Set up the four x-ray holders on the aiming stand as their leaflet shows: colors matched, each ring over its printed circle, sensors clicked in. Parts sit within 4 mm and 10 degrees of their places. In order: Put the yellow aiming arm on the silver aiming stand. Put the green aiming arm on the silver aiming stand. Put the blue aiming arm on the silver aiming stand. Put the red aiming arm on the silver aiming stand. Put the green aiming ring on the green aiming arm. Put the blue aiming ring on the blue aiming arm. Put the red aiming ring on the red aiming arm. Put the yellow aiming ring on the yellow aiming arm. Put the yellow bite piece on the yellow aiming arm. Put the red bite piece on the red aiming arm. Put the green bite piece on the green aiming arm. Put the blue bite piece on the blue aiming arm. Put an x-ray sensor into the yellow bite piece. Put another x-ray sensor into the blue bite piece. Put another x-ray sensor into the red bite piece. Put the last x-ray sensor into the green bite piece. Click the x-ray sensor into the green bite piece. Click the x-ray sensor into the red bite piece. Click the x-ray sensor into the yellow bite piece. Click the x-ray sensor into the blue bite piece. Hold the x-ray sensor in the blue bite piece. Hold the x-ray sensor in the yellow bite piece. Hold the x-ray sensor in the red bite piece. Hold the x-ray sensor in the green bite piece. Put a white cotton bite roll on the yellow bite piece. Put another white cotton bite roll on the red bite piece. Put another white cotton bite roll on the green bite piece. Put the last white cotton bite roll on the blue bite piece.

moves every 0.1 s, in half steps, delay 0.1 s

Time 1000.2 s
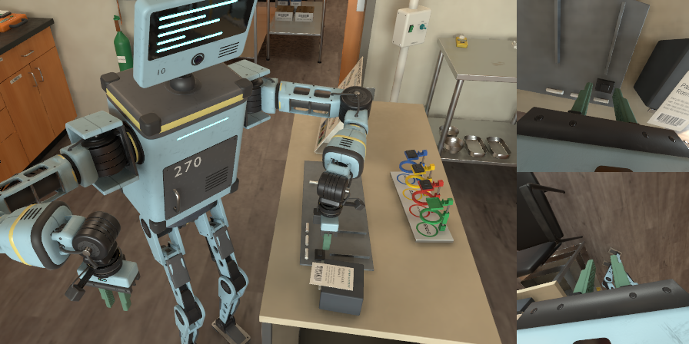C537 R418696388501600499402501521029e343650406 L544731467501600500490501401038e568653537

L490508495
L496504498
hold
hold
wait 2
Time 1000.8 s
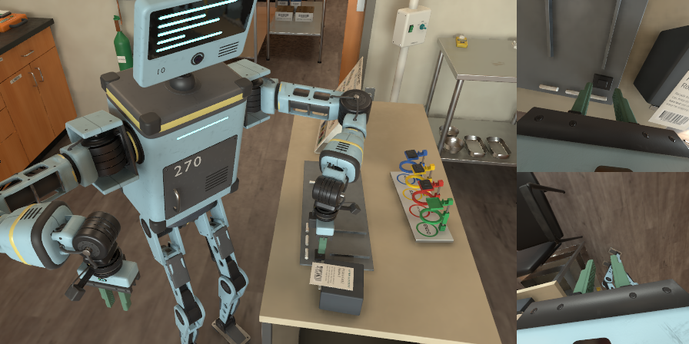C537 R418696388501600499402501521029e343650406 L542732466501600500490500401038e567654534

hold
L500504500500500503497
L499508501
L499516501
L499526501
L499534501
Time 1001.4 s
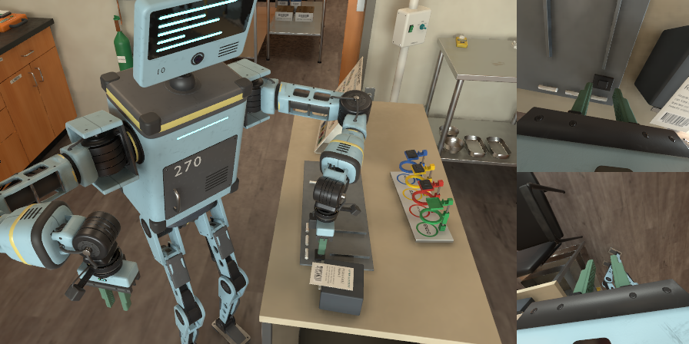C537 R418696388501600499402501521029e343650406 L542733466499600500490500401038e567655534

L500532500
L500524500
L500516500
hold
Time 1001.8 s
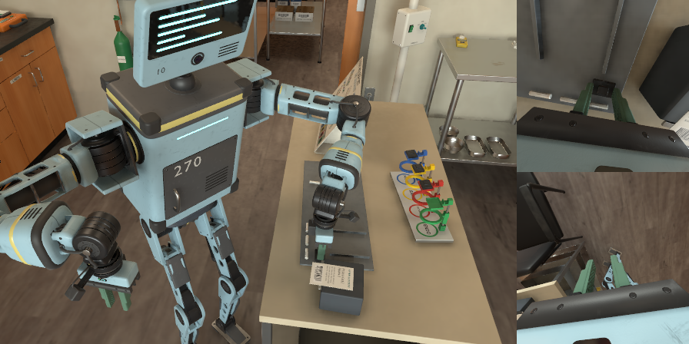C537 R418696388501600499402501521029e343650406 L542741466499600500490500401035e567659534

L500504500
hold
L500504500500498500465
hold
hold
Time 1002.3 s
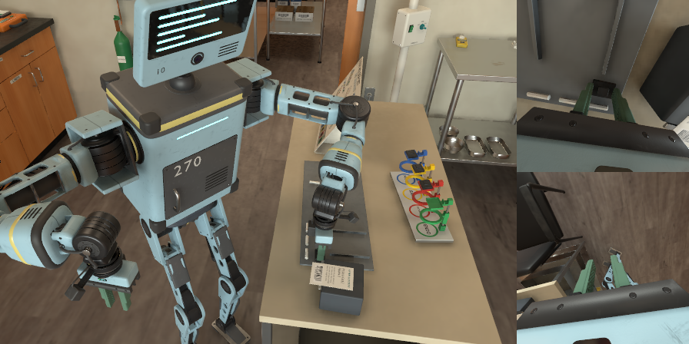C537 R418696388501600499402501521029e343650406 L542741466500600500491500400034e567659534

hold
hold
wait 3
L500490500
L501472501
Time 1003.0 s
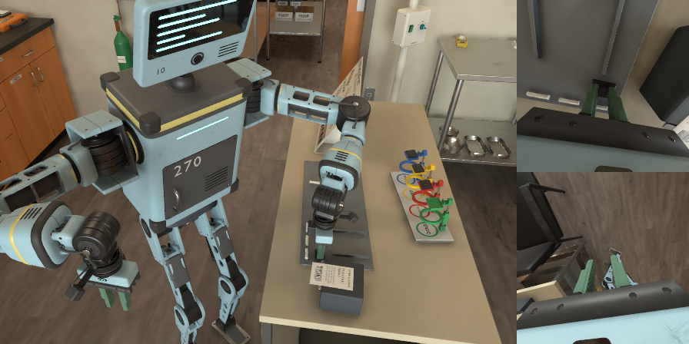C537 R418696388501600499402501521029e343650406 L542741466500600500491500400019e567659534

L514452503e507468513
L529442508
L559440519500500497500
L588442527499498496500
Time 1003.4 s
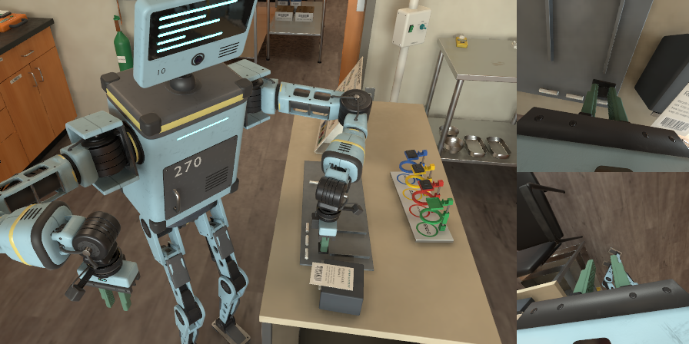C537 R418696388501600499402501521029e343650406 L545732467500600500491500400019e568654537

L607450531500496497500
L612456532502496496500
L615460532500496494500e503480544
L614464533500496494500e500480538
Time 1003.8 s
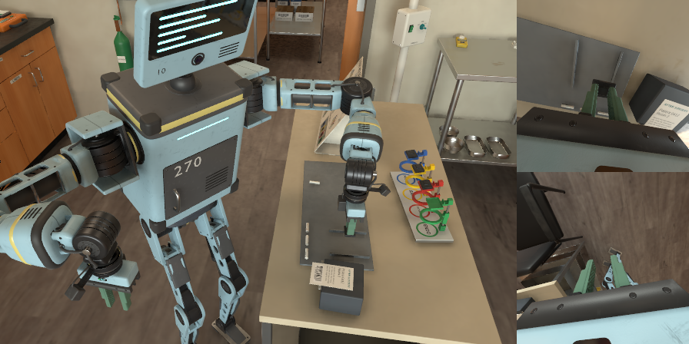C537 R418696388501600499402501521029e343650406 L567721473502600500493500400019e570649549

L615464534500496494500e501486530
L618468535500496494500e501492521
L619470533499496493500e501494513
L616470533499498493500e498494504
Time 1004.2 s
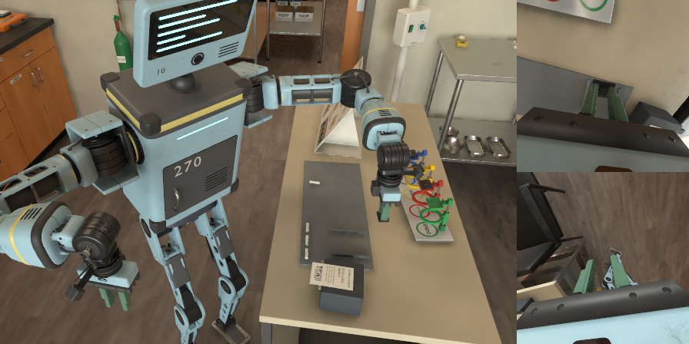C537 R418696388500600499402501521029e343650406 L592713481506600500496500400019e570646555

L616472533500498494500e499496493
L612476532500496494500e499496479
L598484528502496493500e499504473
L580484521e498504472
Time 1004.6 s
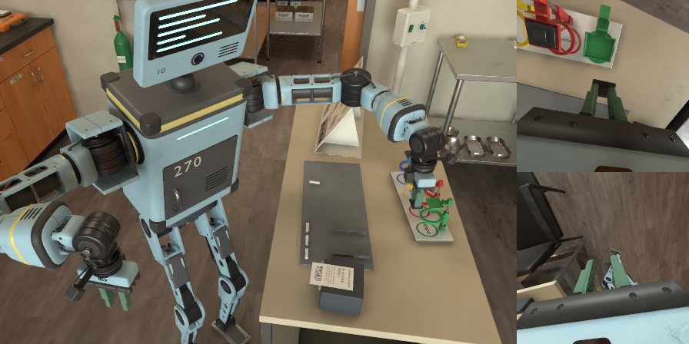C537 R418697388500600499402501521029e343650406 L617707489509600500498500400019e570645554

L552498514e498504474
L529502508500498497500
L516500502
hold
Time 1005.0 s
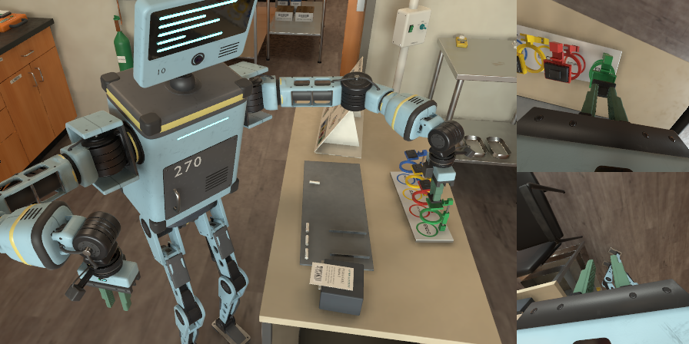C537 R418696388500600499402501521029e343650406 L629706493511599500500500400019e570646549

L501502499
hold
hold
hold
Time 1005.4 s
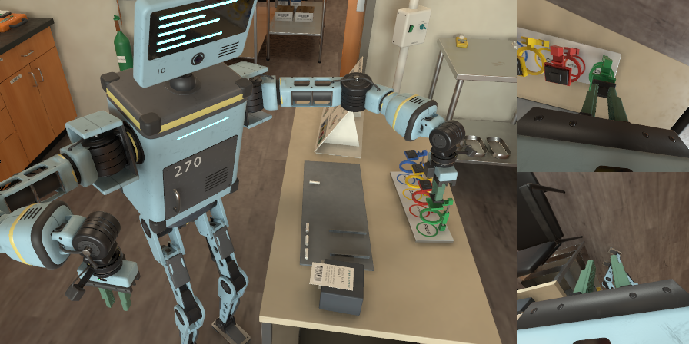C537 R418696388501600499402501521029e343650406 L630706493512599500500500400019e570646548

hold
L500506500
L500512500499502501500
L500514500
L500514503
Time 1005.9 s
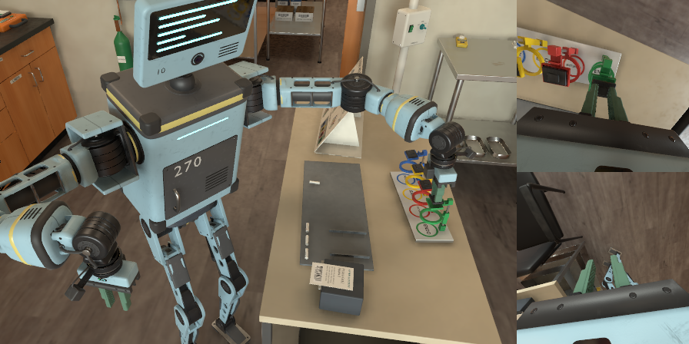C537 R418696388501600499402501521029e343650406 L630707493511599499499499400019e570647548

L500514503
L501514501
L501510499499500501500
L501508499
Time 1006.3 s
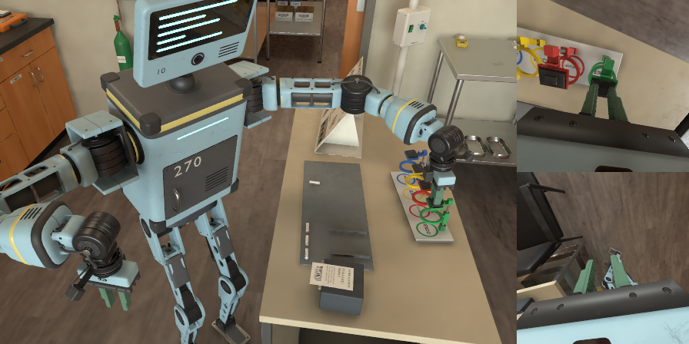C537 R418696388501600499402501521029e343650406 L630710493511599499499499400019e570648548

hold
hold
hold
L500502500500500500516
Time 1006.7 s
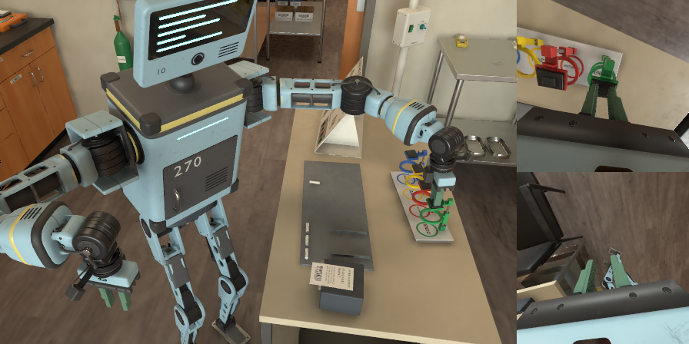C537 R418696388501600499402501521029e343650406 L630711493510599499499499400019e570649548

hold
L500500500
hold
hold
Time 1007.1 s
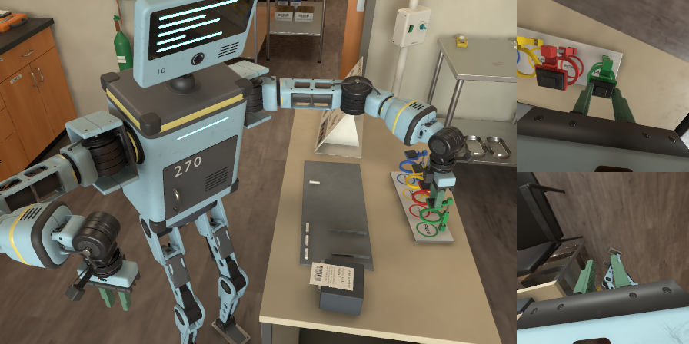C537 R418696388501600499402501521029e343650406 L630711493510599499499499400035e570649548

hold
L500486500
L500472500501498499500
L497460500499494493500
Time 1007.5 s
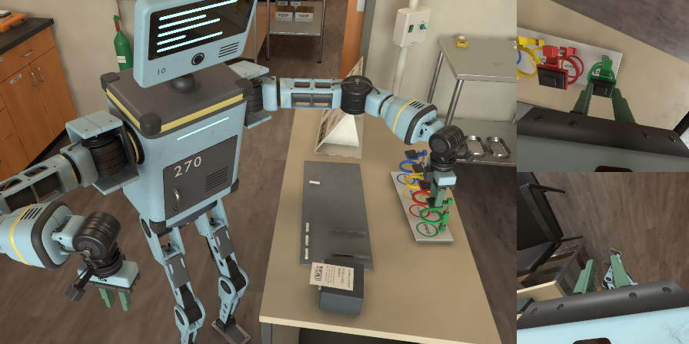C537 R418696388500600499402501521029e343650406 L630709493511599499499499400035e570649548

L493460501498486486500
L489472502495472472500
L483488502491462462500
L480498499484458457500
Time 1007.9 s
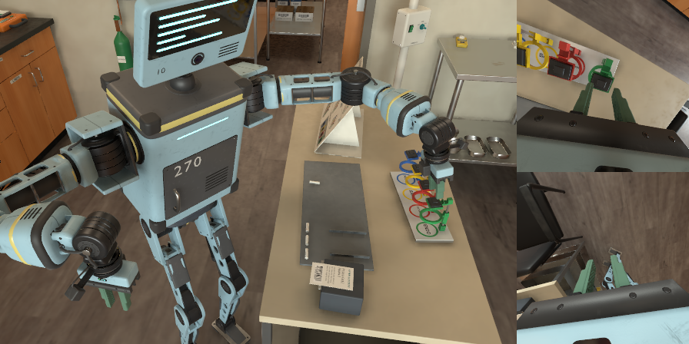C537 R418696388501600499402501521029e343650406 L629702493523597499511497401035e570644555

L480504499480456456500e497494544
L479506498476458454500
L480508499474462455500
L483508500474466458500
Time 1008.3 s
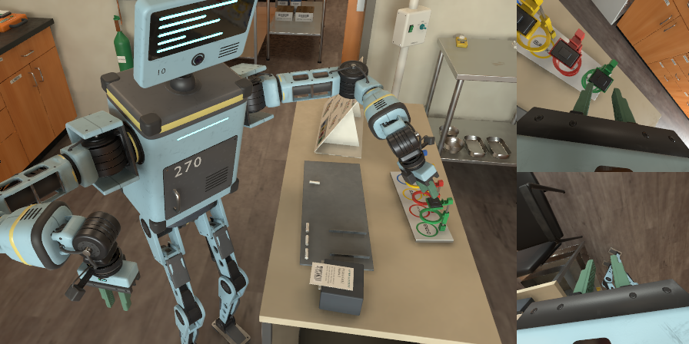C537 R418696388501600499402501521029e343650406 L624702493558581499538471412035e570644565

L486510500473470462497
L486510500470474462497
L486510500469476461500
L486510500467476459500
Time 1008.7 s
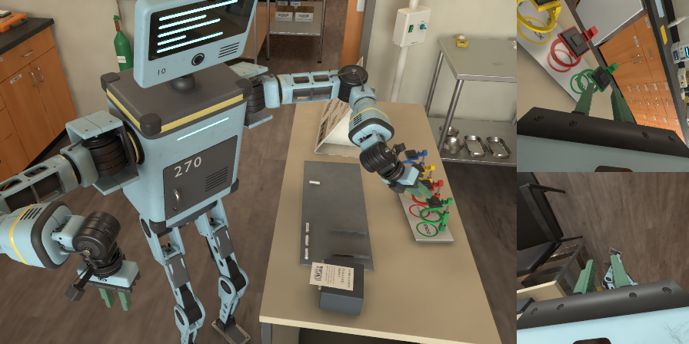C537 R418696388501600499402501521029e343650406 L621704493580560499542442430032e570648567

L486512500463478458500
L486514500457482455500e501534475
L486514500456484453500
L487516498452488452500
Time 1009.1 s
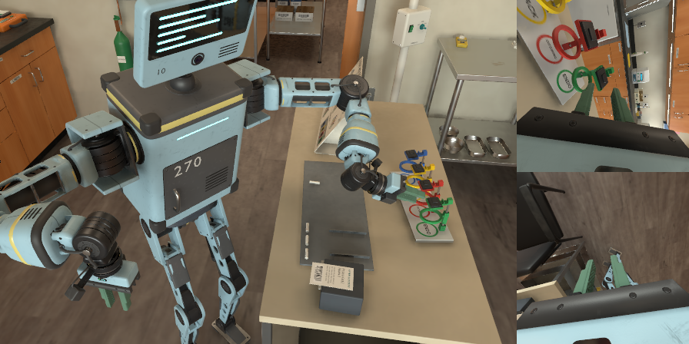C537 R418696388501600499402501521029e343650406 L618707493595531499527414457032e570655563

L490522501449492449500
L499522501453496453500e493556460
L507522499461500462500
L513518499475500474500
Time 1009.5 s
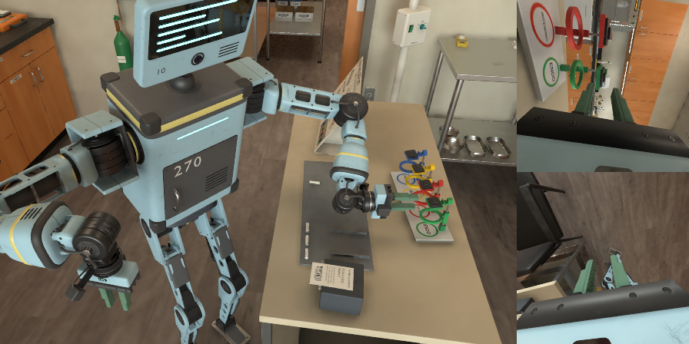C537 R418696388500600499402501521029e343650406 L616711493600495499495401491032e569667556

L514514500489500488500
L511506500496500496500
L506504500499500499500
hold
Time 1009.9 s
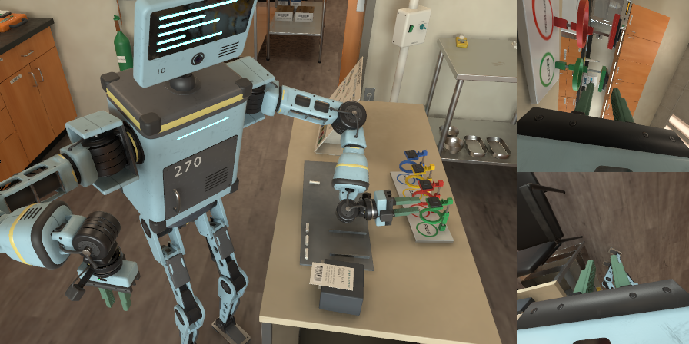C537 R418696388501600499402501521029e343650406 L619714493599486500486401499032e568672552

L501500499
hold
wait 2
L513498502497500500500
L527496505
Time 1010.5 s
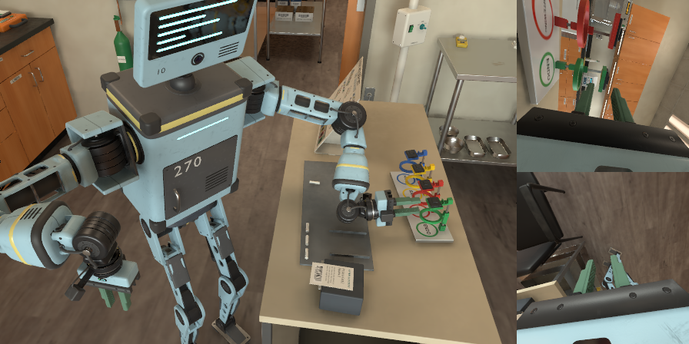C537 R418696388501600499402501521029e343650406 L619714493599486500486401500032e568672552

L541492505497500497500
L549492503
L554492502
L554492499499500501500
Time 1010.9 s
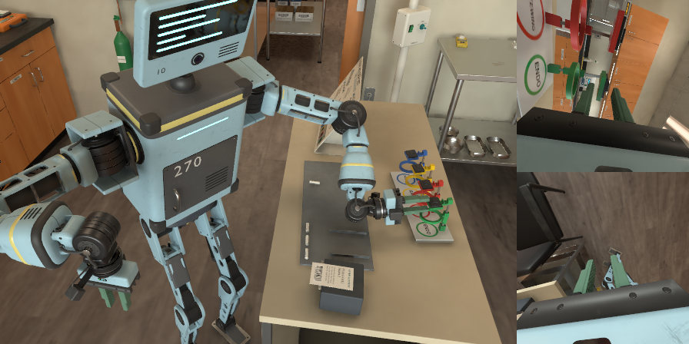C537 R418696388501600499402501521029e343650406 L627713494599484500484401502032e568672553

L551492499e502490493
L544494500
L531496501
L518498499
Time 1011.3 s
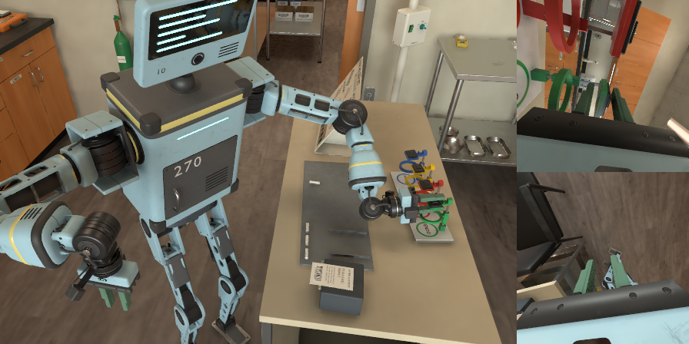C537 R418696388501600499402501521029e343650406 L637711494599484500484401502032e568671551

L507500499
hold
hold
L500500500500500500468
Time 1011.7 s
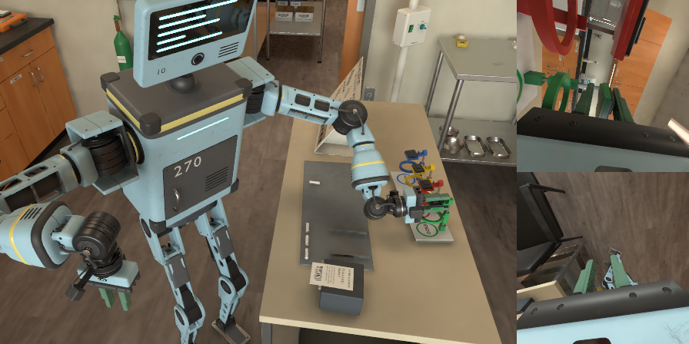C537 R418696388501600499402501521029e343650406 L641711494599485500485401502032e568671551

hold
hold
hold
hold
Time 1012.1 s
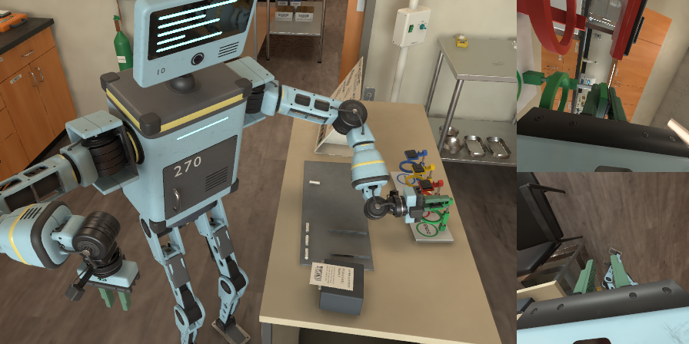C537 R418696388501600499402501521029e343650406 L641710494599484500484401502016e568671551

hold
hold
hold
L500502500500500500516
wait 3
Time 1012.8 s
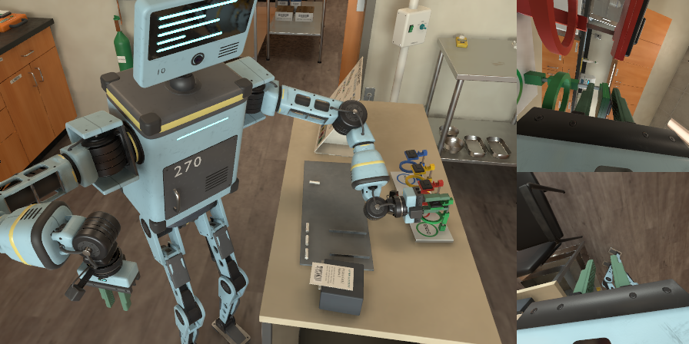C537 R418696388500600499402501521029e343650406 L641711494599484500484401502032e568671551

hold
hold
L499500501
L487502501
L473504501
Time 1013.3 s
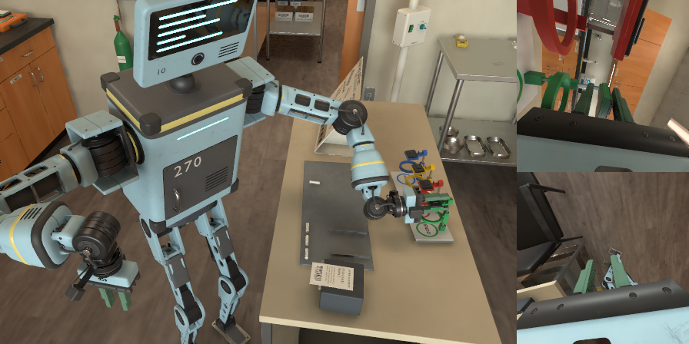C537 R418696388501600499402501521029e343650406 L640710494599484500484401502032e568671551

L448510500
L428512502
L423512506
L433508514e500500508
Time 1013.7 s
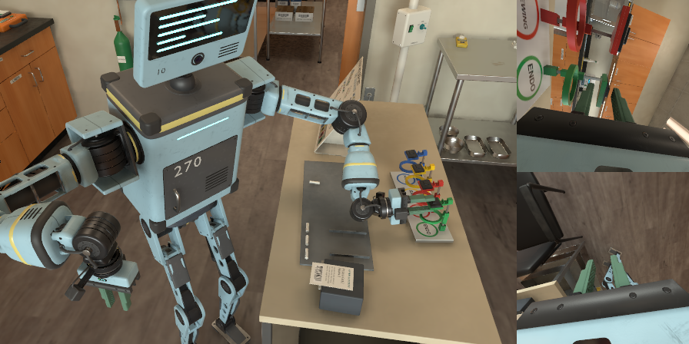C537 R418696388501600499402501521029e343650406 L630712494599485500485401502032e568672553

L455506534501500501500e502492526
L477502557e503488547
L492500576503500500500e499490566
L498496579503500500500e495496579
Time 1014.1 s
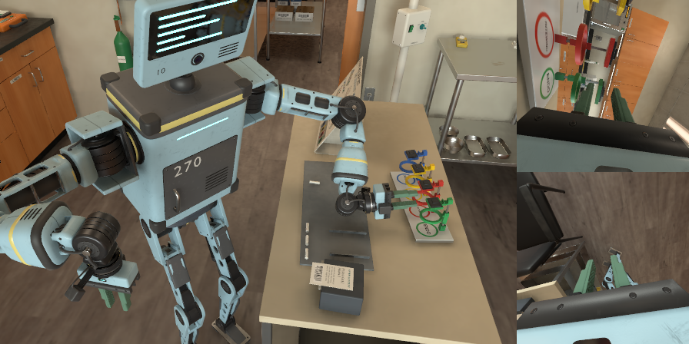C537 R418696388501600499402501521029e343650406 L619714503599485500485401502032e568671559

L502496561
L500498535
L501498516
L501500507
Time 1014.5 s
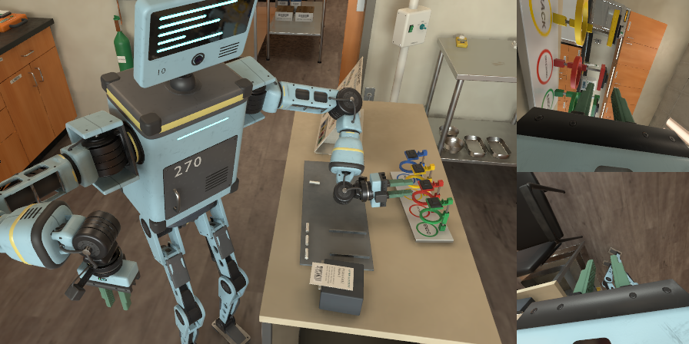C537 R418696388501600499402501521029e343650406 L619713514599486500486401500032e567670572

hold
hold
hold
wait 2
L508502503
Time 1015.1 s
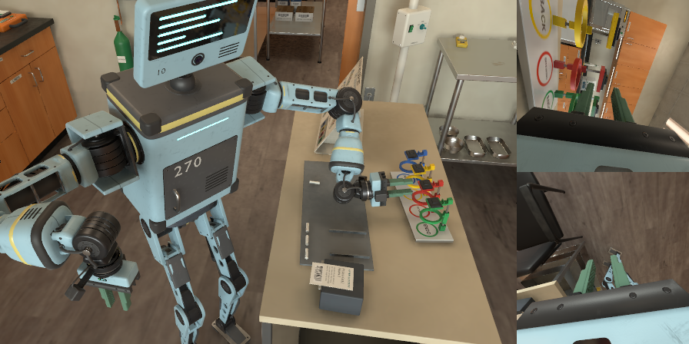C537 R418696388501600499402501521029e343650406 L619713515599485500485401500032e567669572

L518502505499498499500
L528500504
L537498501
L547494500
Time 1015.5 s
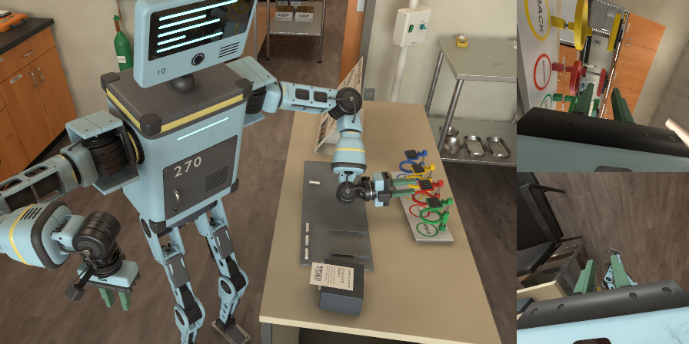C537 R418696388501600499402501521029e343650406 L623713516599485501485401501032e567670572

L555492500
L558492500
L554492499
L541494500
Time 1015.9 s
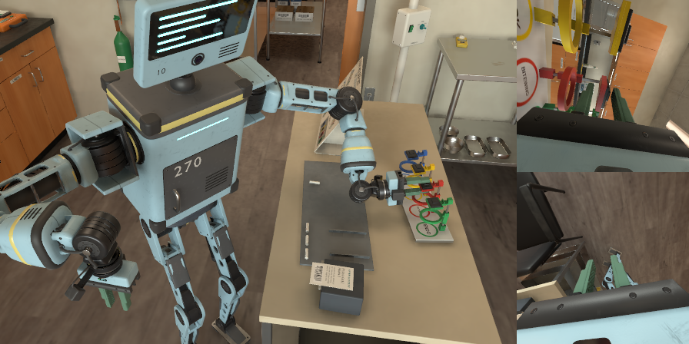C537 R418696388501600499402501521029e343650406 L634712516599484501484401501032e568669572

L525496501
L511500500
hold
hold
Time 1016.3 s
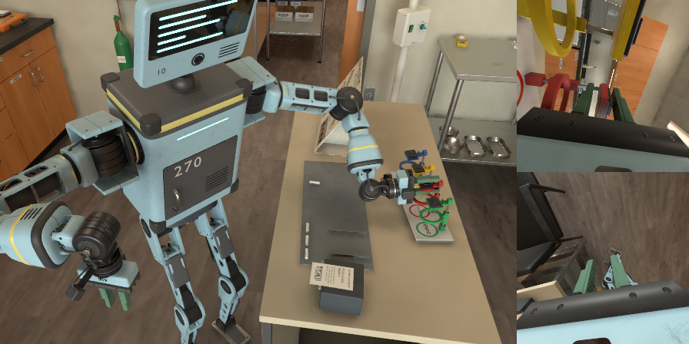C537 R418696388501600499402501521029e343650406 L641710516599485501485401501032e568669571

L500500500500500500468
hold
hold
hold
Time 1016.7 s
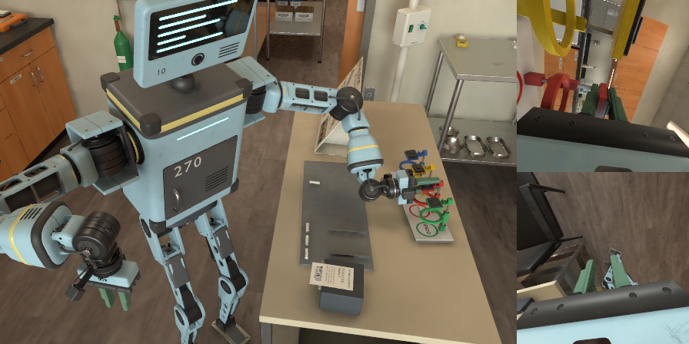C537 R418696388501600499402501521029e343650406 L641710516599484501484401501017e568669571

hold
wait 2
L500504500500500500516
hold
hold
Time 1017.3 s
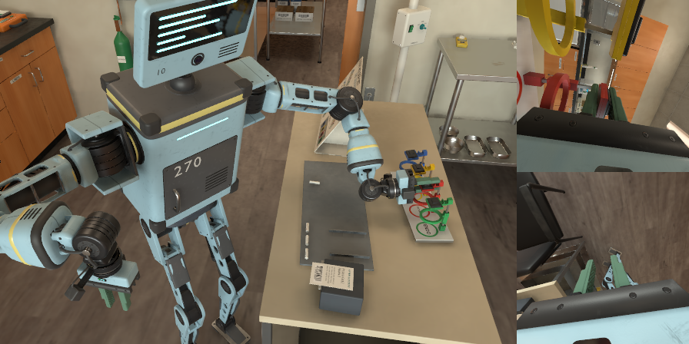C537 R418696388501600499402501521029e343650406 L641711516599484501484401501025e568669571

L500498500
hold
hold
hold
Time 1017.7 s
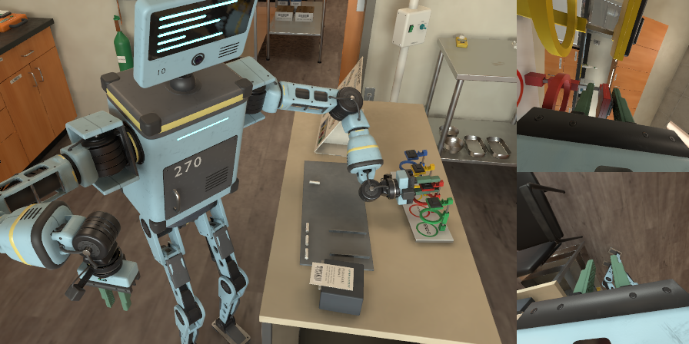C537 R418696388501600499402501521029e343650406 L641711516599484501484401501032e568669571

L486502500
L470504501e500496503
L446510501e498498504
L428510502e498504507
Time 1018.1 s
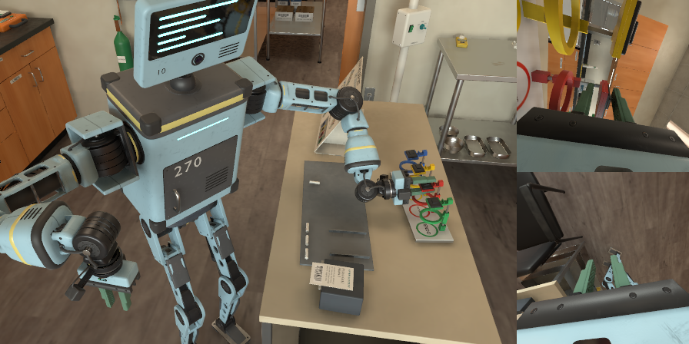C537 R418696388501600499402501521029e343650406 L636711516599484501484401501032e568669571

L422512505e497506508
L433512514
L457504536500500500500
L478502559
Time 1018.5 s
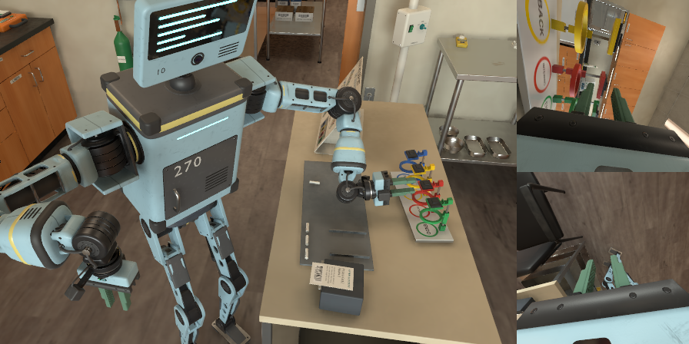C537 R418696388501600499402501521029e343650406 L621714518599485500485401501032e567669573

L494496575501500501500
L499496578
L501498559
L500498538
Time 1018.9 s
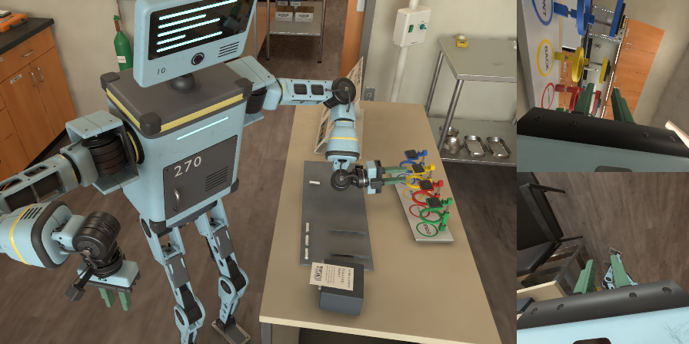C537 R418696388501600499402501521029e343650406 L619713532599486500486401500032e564667586

L501500518
L500500506
L500500503
hold
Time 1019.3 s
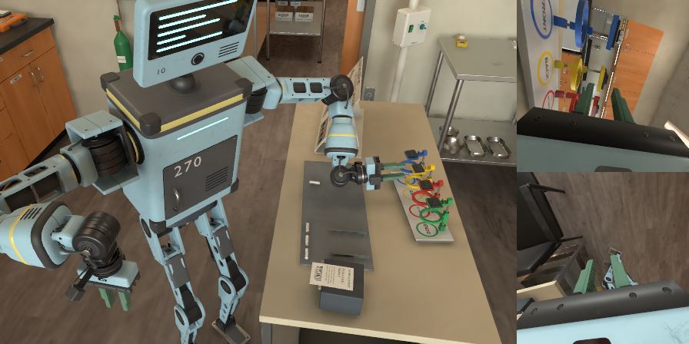C537 R418696388501600499402501521029e343650406 L619713537599485500485401500032e562665590

hold
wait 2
L508500500
L516500502499502499500
L523500503
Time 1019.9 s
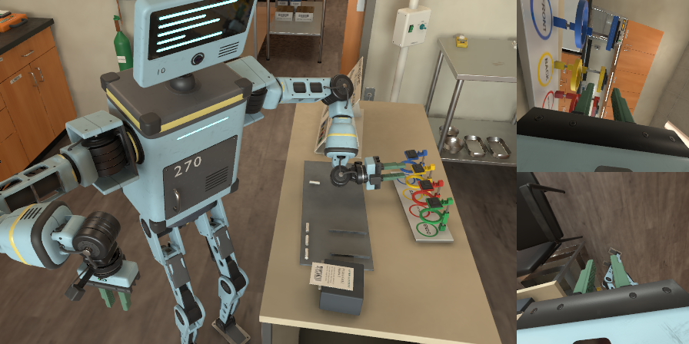C537 R418696388501600499402501521029e343650406 L620713537599485500485401500032e562665590

L527500505499500499500
L535496502
L542496498
L548494499e506492489
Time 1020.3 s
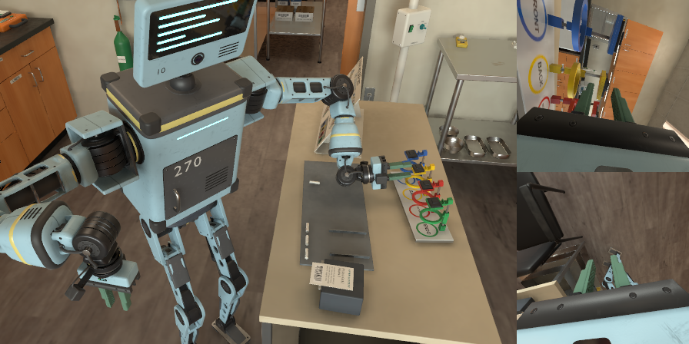C537 R418696388501600499402501521029e343650406 L626713538599484500484401501032e562665590

L550492500
L548492499
L542496498
L530496499
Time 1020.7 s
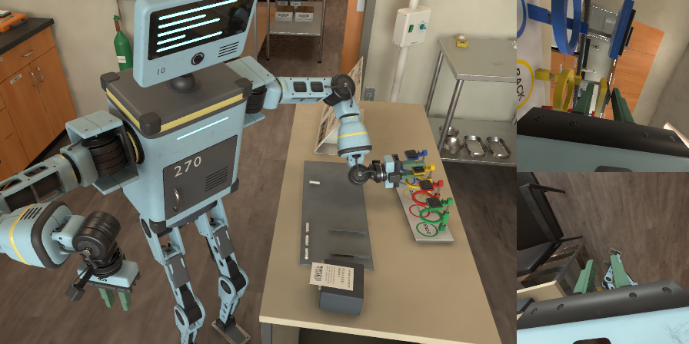C537 R418696388501600499402501521029e343650406 L637711538599484500484401501032e563664588

L517496500
hold
hold
L500500500500500500468
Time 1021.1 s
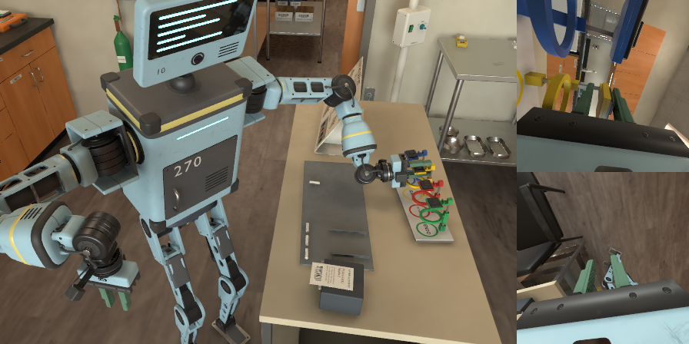C537 R418696388501600499402501521029e343650406 L641710538599484500484401501032e564664587

hold
hold
hold
hold
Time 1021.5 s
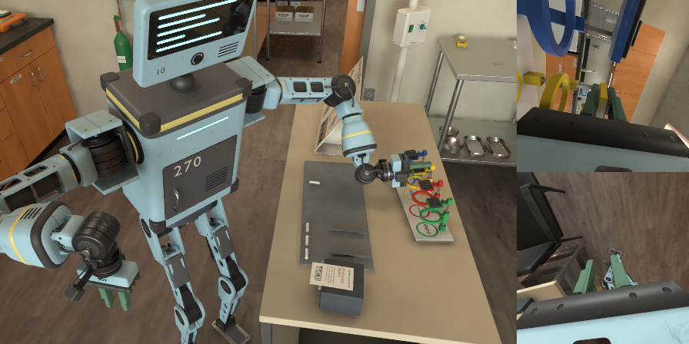C537 R418696388501600499402501521029e343650406 L641710538599484500484401501016e564664587

hold
L500504500499500501516
hold
L500502500500500500500
hold
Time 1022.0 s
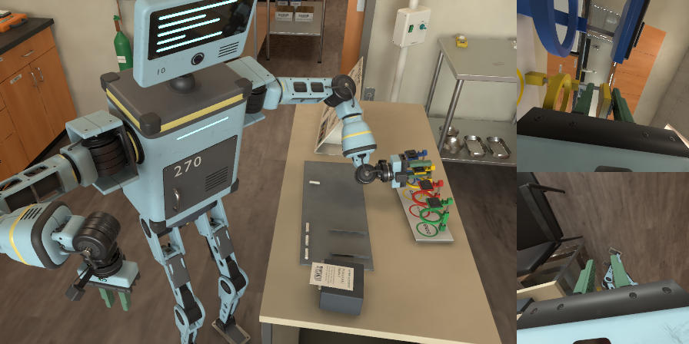C537 R418696388500600499402501521029e343650406 L641711538599484500484401502032e564664587

hold
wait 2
L489502500
L473504501
L449508501
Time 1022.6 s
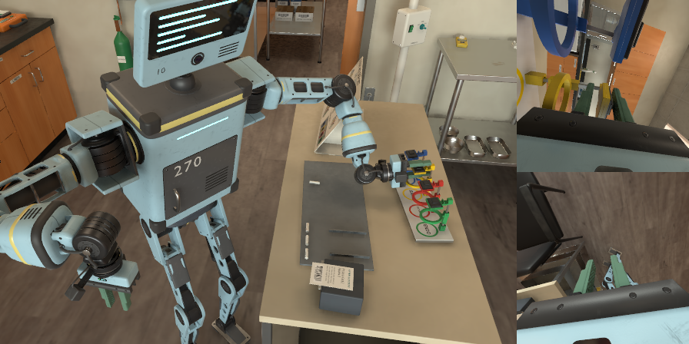C537 R418696388501600499402501521029e343650406 L641711538599484500484401501032e564664587

L431510502
L425512505
L430510511500496500500
L452506531500490500500
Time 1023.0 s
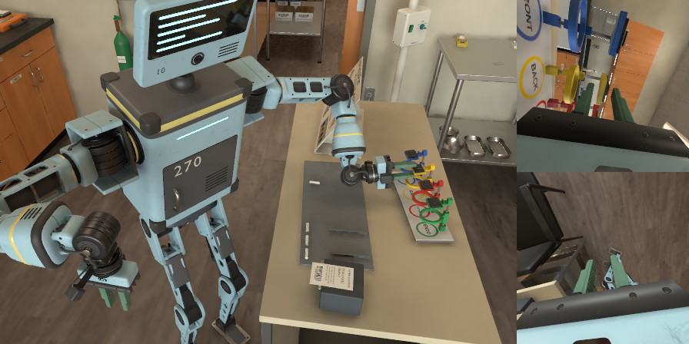C537 R418696388501600499402501521029e343650406 L627713538599484500484401501032e562665590

L476502556499482501500
L491498575499476501500
L496496581499476501500
L500496561499482501500
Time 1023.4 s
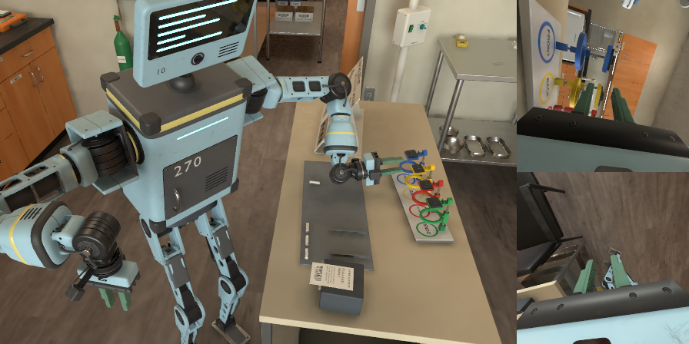C537 R418696388501600499402501521029e343650406 L620713549598485512485401500032e560665594

L500498538497488500500
L501500518499492499500
L501500507500496500500
L501500501
